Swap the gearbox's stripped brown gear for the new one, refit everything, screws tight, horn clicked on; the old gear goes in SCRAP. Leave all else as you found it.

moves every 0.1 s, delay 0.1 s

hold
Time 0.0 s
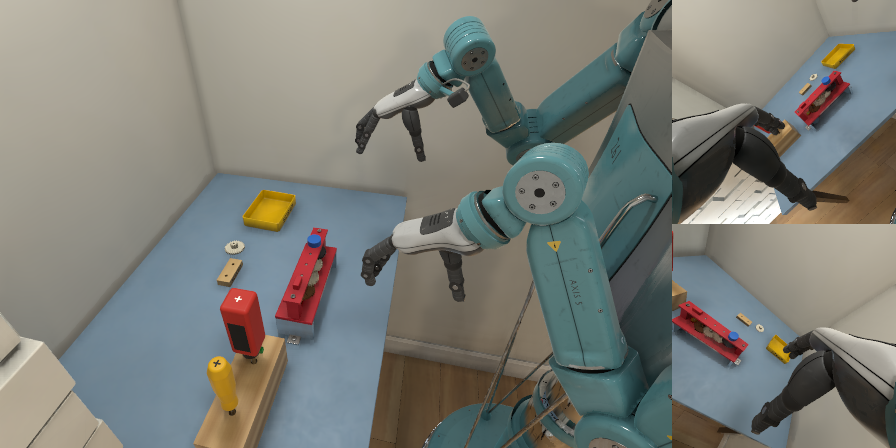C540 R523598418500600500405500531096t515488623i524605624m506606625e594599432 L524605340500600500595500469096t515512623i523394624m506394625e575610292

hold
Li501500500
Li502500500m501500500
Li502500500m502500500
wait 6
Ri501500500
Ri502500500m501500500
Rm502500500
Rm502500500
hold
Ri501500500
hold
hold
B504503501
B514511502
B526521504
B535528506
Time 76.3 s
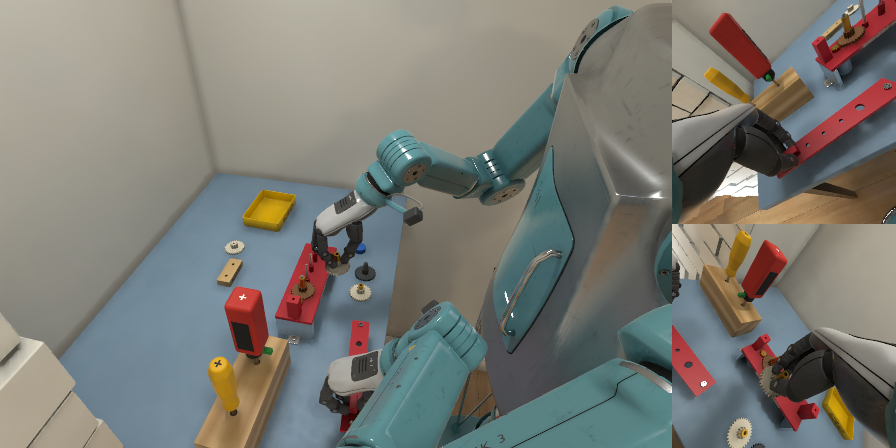C540 R502633377499600500401499489006t516535624i524555625m506556625e580614418 L504652321500600500600500493007t515464624i524442625m506441624e497583257

R518542492
R508549497
R502547499
R500538500
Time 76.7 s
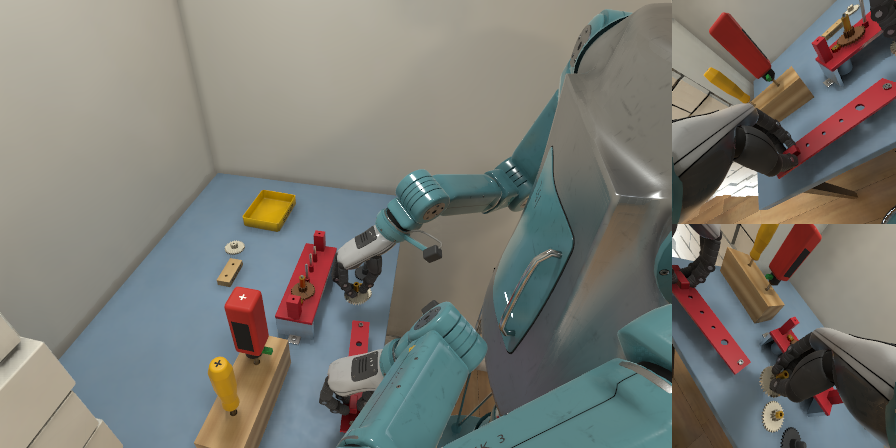C540 R506652375500600500401500489006t516536624i524555625m506556625e591616417 L504652321500600500600500493007t515464624i524442625m506441624e497583257

R500528500
R500520500
R501513500
hold
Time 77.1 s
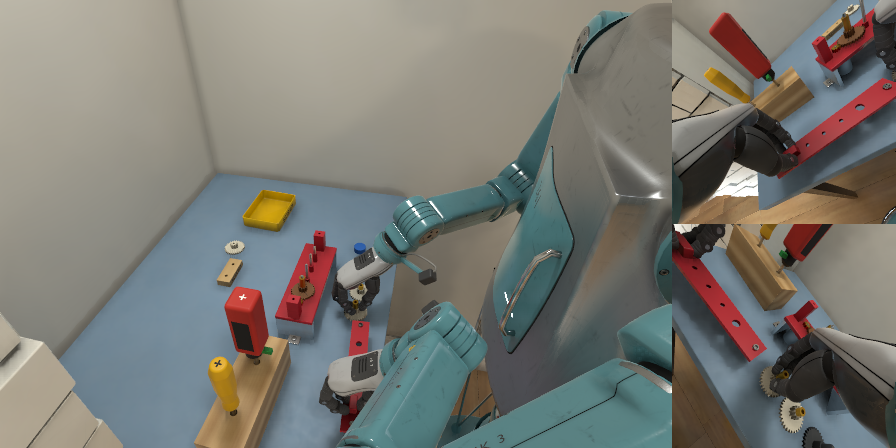C540 R507661375500600500401500489006t516536624i524555625m506556625e593616416 L504652321500600500600500493007t515464624i524442625m506441624e497583257

hold
hold
Rt500505498i499498499m500497499
Rt500499500i500499500m500499500
Ri500501500m500501500
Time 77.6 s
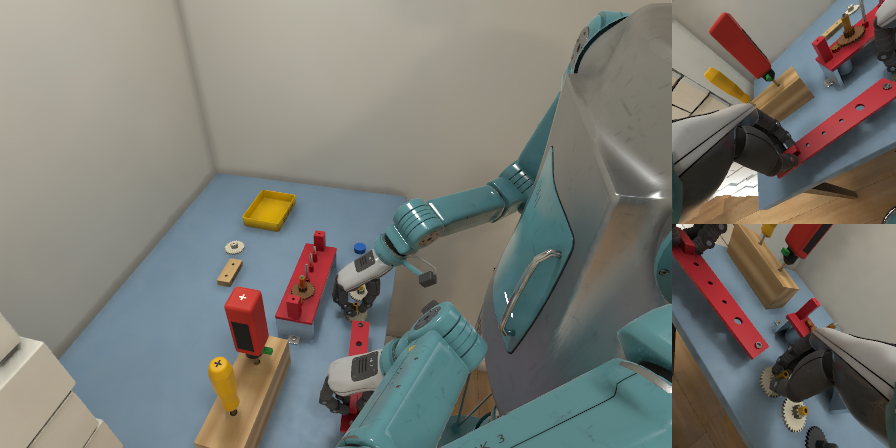C540 R507662375500600500401500489007t516535624i524556625m506557625e593616416 L504652321500600500600500493007t515464624i524442625m506441624e497583257

Rt500499500i500502500m500502500
Rt500499500i500503500m500503500
Rt500498500i500503500m500503500
Rt500492500i500510500m500509500
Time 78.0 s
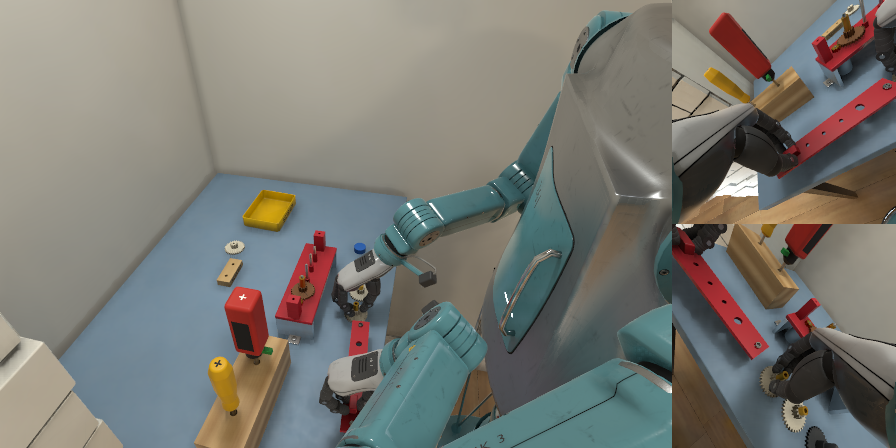C540 R507662375500600500401500489011t515533624i524558625m506559625e593616416 L504652321500600500600500493007t515464624i524442625m506441624e497583257

Rt500491500i500511500m500510500
Rm500508500
hold
Ri500502500
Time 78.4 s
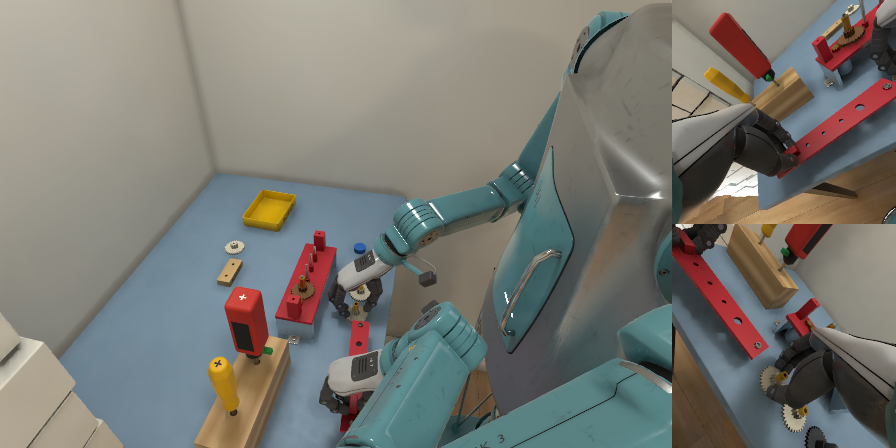C540 R507662375500600500401500489030t515524624i524569625m506570625e593616416 L504652321500600500600500493007t515464624i524442625m506441624e497583257

hold
hold
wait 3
R499494500
R499482500
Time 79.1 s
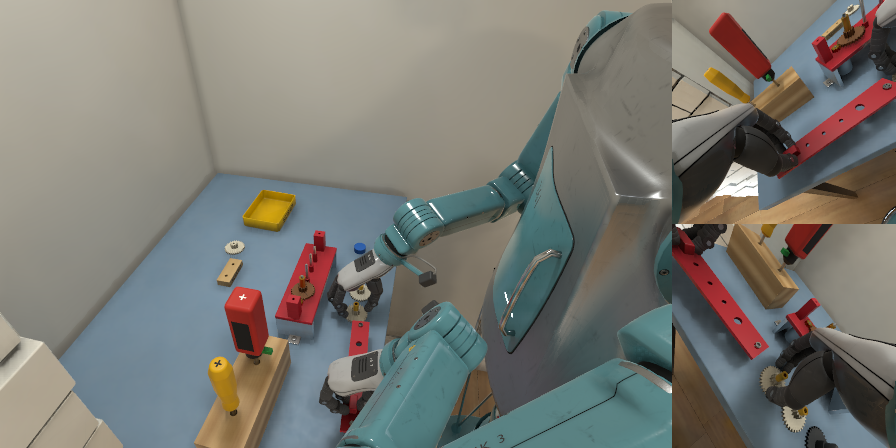C540 R507661375500600500401500489032t515524624i524570625m506570625e593616416 L504652321500600500600500493007t515464624i524442625m506441624e497583257

R500468500
R500457500
R498451500e482497506
R495449500
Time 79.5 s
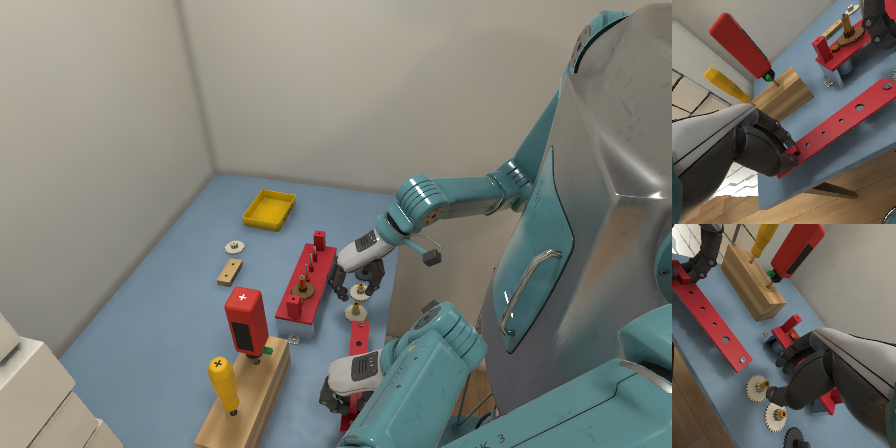C540 R506644375500600500401500489032t515524624i524570625m506570625e588615418 L504652321500600500600500493007t515464624i524442625m506441624e497583257

R484459502
R466476504
R454490505
R450497505
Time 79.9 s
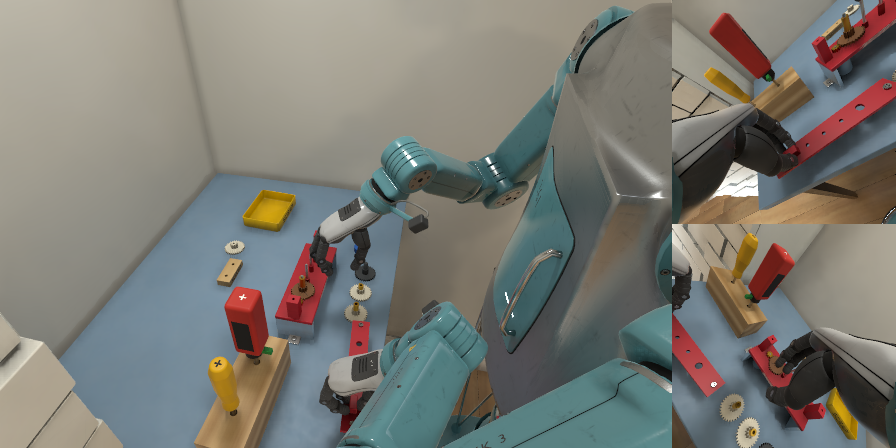C540 R494632376500600500401500489032t515524624i524570625m506570625e573613416 L504652321500600500600500493007t515464624i524442625m506441624e497583257

R458504504
R472512502 Lt503486495i498509497m500503499
R485520502
R495526501
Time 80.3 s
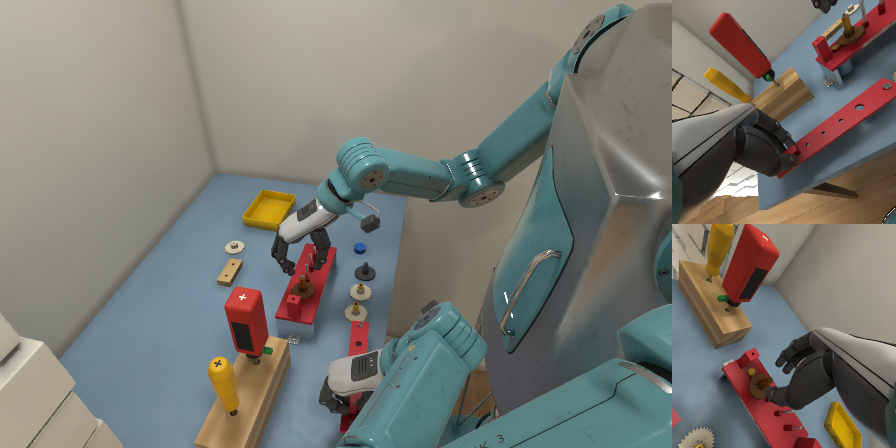C540 R481636377501600500401501489032t515524624i524570625m506570625e565611413 L504652321500600500600500493007t516463624i524442626m506441624e497583257

R499527500
R501525500
R501518500
R501509500
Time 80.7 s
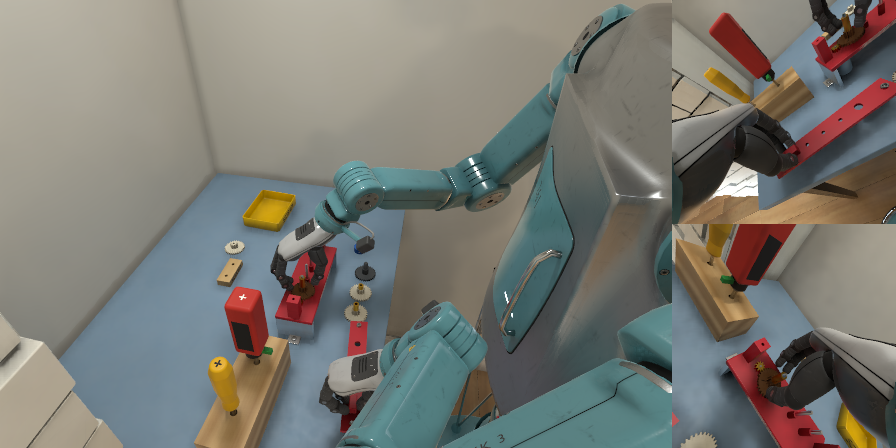C540 R481646377500600500401500489032t515524624i524570625m506570625e568613413 L504652321500600500600500493007t516463624i524442626m506440624e497583257

hold
hold
Rt500502500i500498500m500497500
Rt500504500i500496500m500495500
Rt500504500m500495500
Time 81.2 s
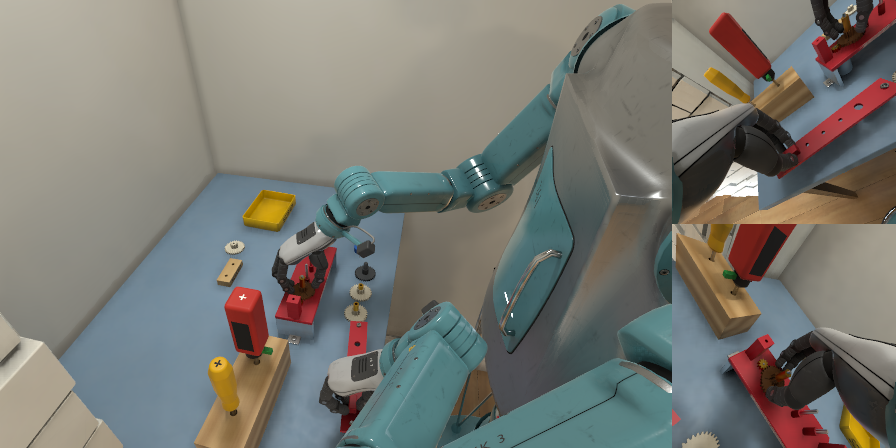C540 R481647377500600500401500489028t515525624i524569625m506568625e568613412 L504652321500600500600500493007t516463624i524442626m506440624e497583257

Rt500504500i500496500m500495500
Rt500503500i500496500m500495500
Rt500503500i500496500m500495500
Rt500503500i500496500m500495500
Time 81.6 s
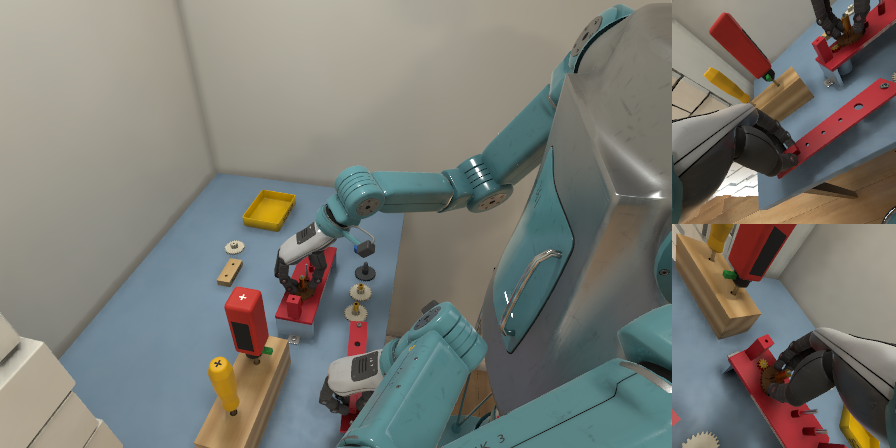C540 R481647377500600500401500489018t516529624i524563625m506561625e568613412 L504652321500600500600500493007t516463624i524442626m506440624e497583257

Rt500503500i500496500m500495500
Rt500503500i500496500m500496500
Rt499504500i500496500
Ri500496500m500499499
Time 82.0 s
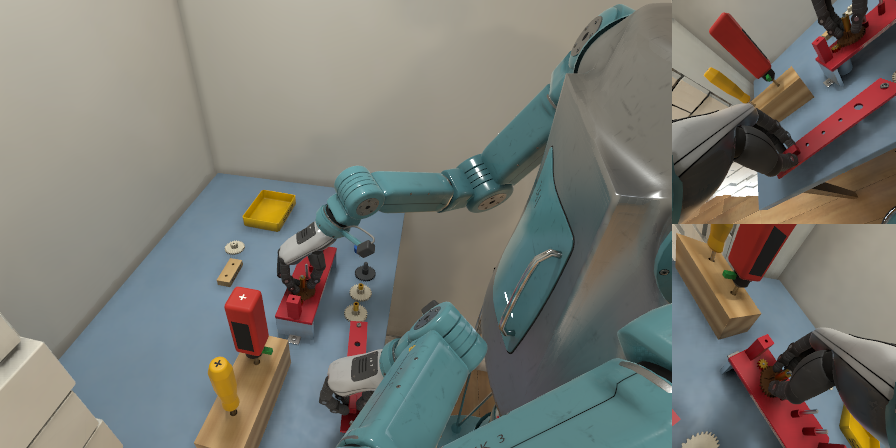C540 R481647377500600500401500489010t515533624i524559625m506557626e568613412 L504652321500600500600500493007t516463624i524442626m506440624e497583257

Rt499500500i499500500m500498499
Rt501504499i499499500m500496499
Rt501508497i499498499m500495498
Rt501511496i499496498m499494497
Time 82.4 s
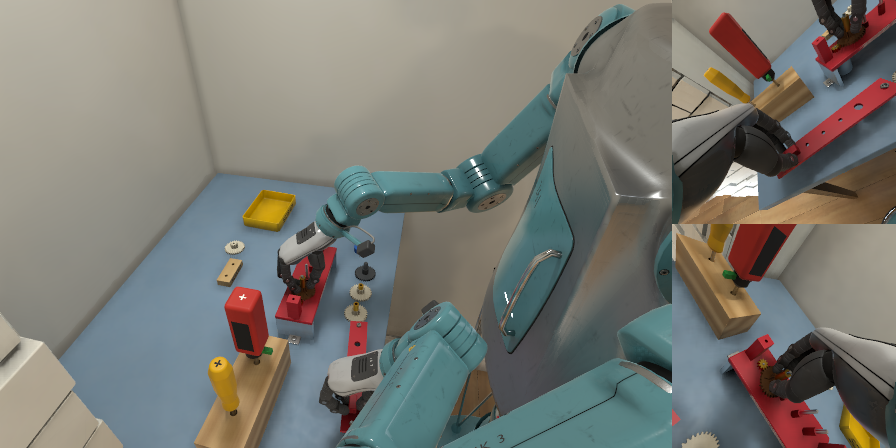C540 R481647377500600500401500489008t516534624i523557625m507556625e568613412 L504652321500600500600500493007t516463624i524442626m506440624e497583257

hold
Rt500508498
Rt500507498m500495498 Lt502487496i498511497m500504499
hold
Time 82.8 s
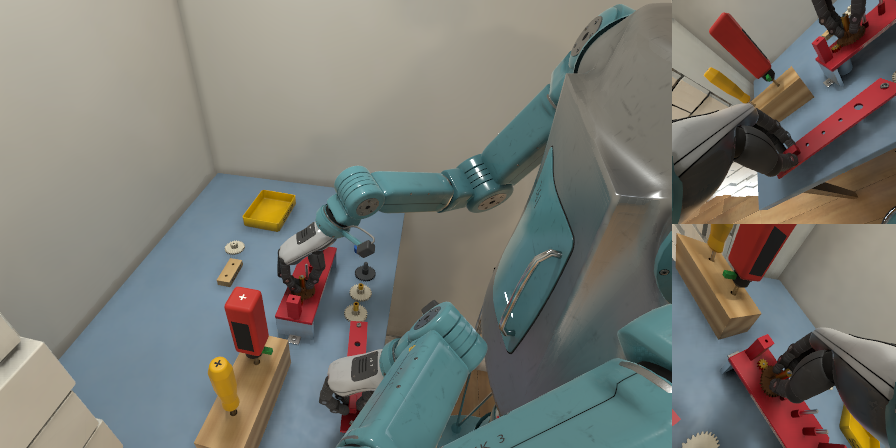C540 R481647377500600500401500489007t516535624i523557624m506555625e568613412 L504652321500600500600500493007t516463624i524442626m506440624e497583257

hold
R499499500
R499492500
R500485500
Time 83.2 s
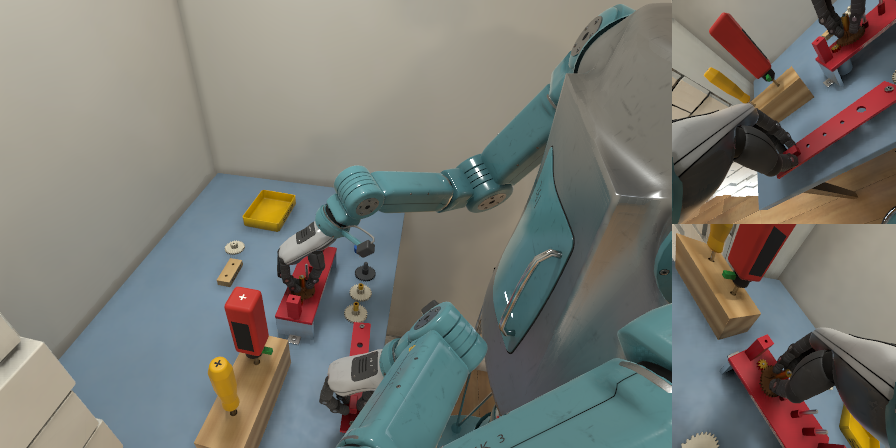C540 R480646377500600500401500489007t516535624i523557624m506556625e568613413 L504652321500600500600500493007t515464624i524442626m506441625e497583257

R500481500
R500481500
R500480500
R499480501
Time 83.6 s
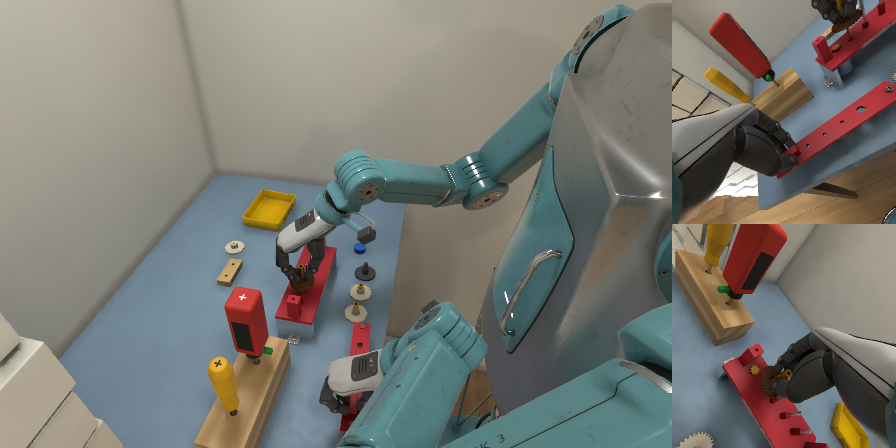C540 R480638377500600500401500489007t516535624i523557624m506556625e565611413 L504652321500600500600500493007t515464624i524442626m506441625e497583257

R494481505
R487484511
R475491520
R465498527
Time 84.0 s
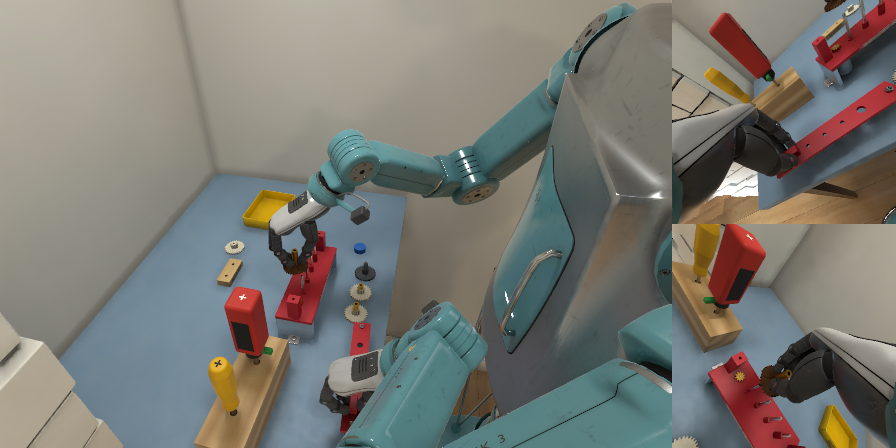C540 R475631382500600500401500489007t516535624i523557624m506556625e560608415 L504652321500600500600500493007t515464624i524442626m506441625e497583257

R460502531
R461506531t499509498m500494498
R471521523t499510497i500496499
R483537513t499512496i500495499m500493497
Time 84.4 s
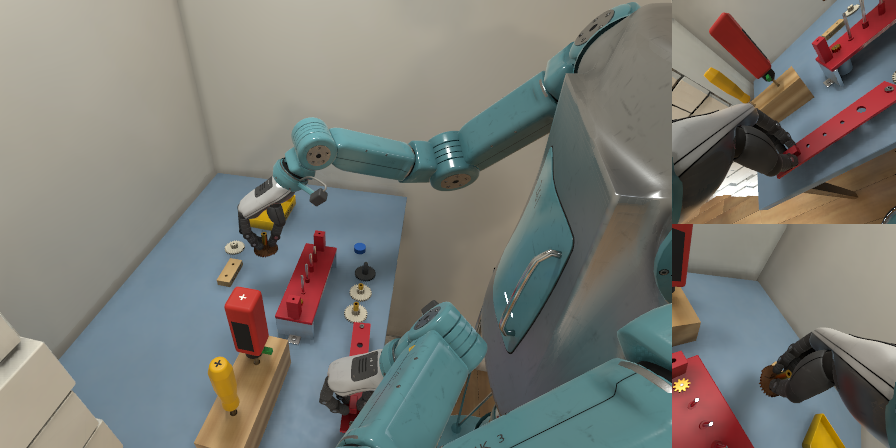C540 R459635393501600500401501489007t516535624i523557624m507556626e551602416 L503652321500600500600500493007t515464624i524442626m506441625e497583257

R493548505
R499550502
R501543500m499492496
R501532499
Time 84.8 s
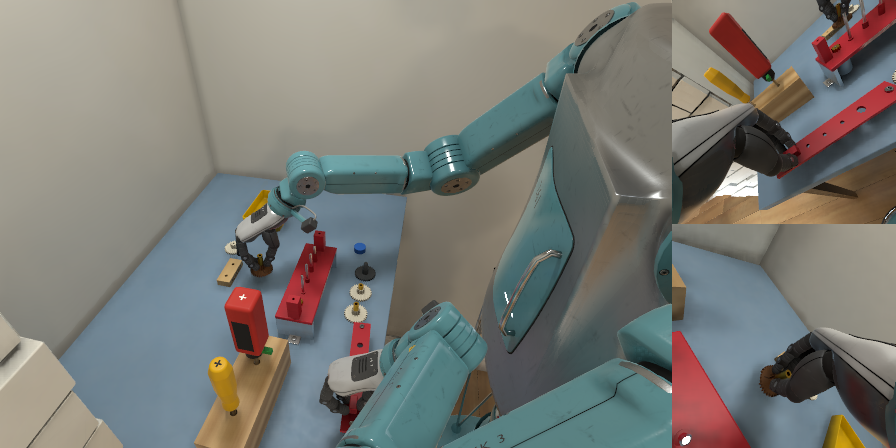C540 R457654395501600500401501489006t516535624i524556625m507556626e552604413 L504652321500600500600500493007t515464624i524442626m506441625e497583257

R501523499
R501516500t500509497i499497499m499493497
R500508500t500507498i499498499m499494497
hold
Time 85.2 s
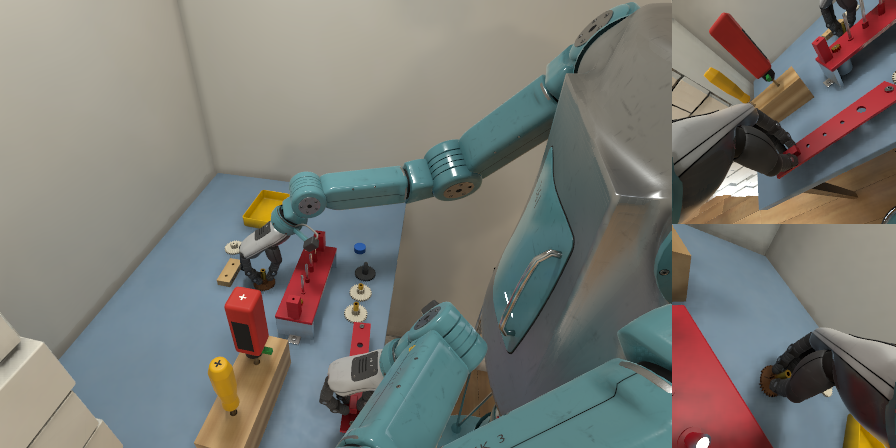C540 R457662395500600500401500489006t516535624i524556625m506555626e552605411 L504652321500600500600500493007t515464624i524442626m506441625e497583257

hold
hold
hold
Rt500504499i500499500m500497499
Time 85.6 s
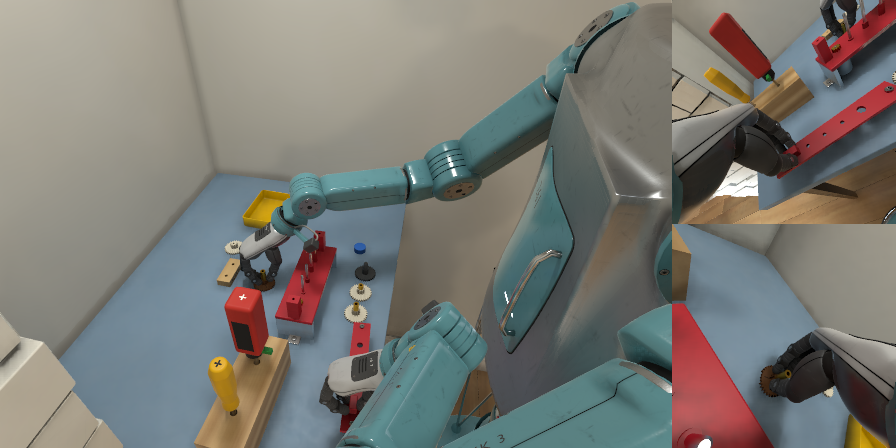C540 R457662395500600500401500489006t516535624i524557625m506555625e552605411 L504652321500600500600500493007t515464624i524442626m506441625e497583257

Rt500501500i500500501m500499500
Rt500499500i500501500m500501500
Rt500498500i500501500m500502500
Ri500502499m500502499
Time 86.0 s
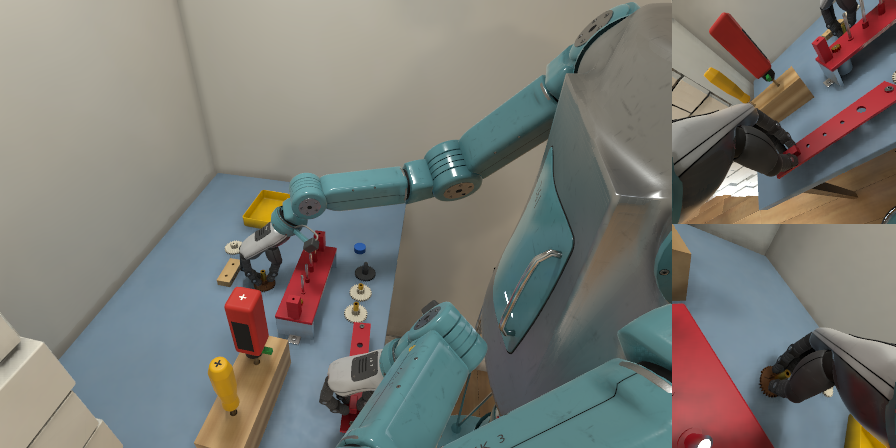C540 R457662395500600500401500489010t516533624i524558625m506557626e552605411 L504652321500600500600500493007t515464624i524442626m506441625e497583257

Rt500497500i500503500m500503500
Rt500492500i500509500m500511500
Rt499491500i500510500m500512500
Rt499494500i500508500
